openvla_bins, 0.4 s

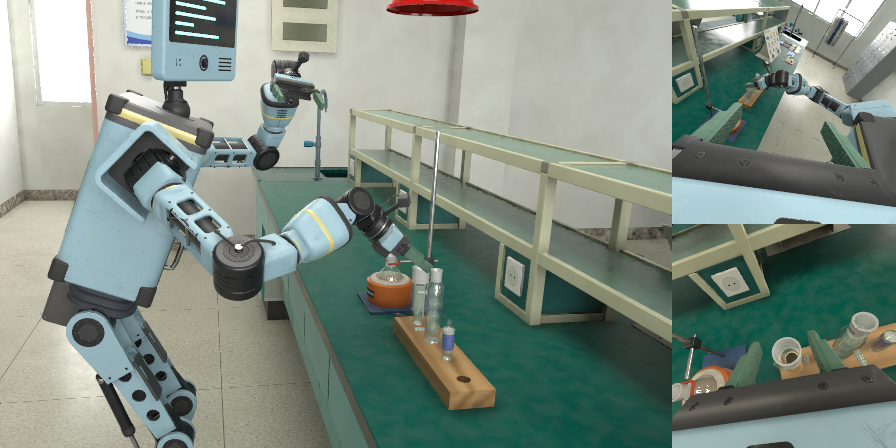R 196 85 1400, 76 59 26, 12 25 -96, 64. L -96 -337 1694, 29 58 -76, -91 -8 -41, 110. Base. Camera 592, 3 -97 -24

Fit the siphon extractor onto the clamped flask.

136 151 134 129 130 121 149 128 128 128 128 128 128 255 128 128 128
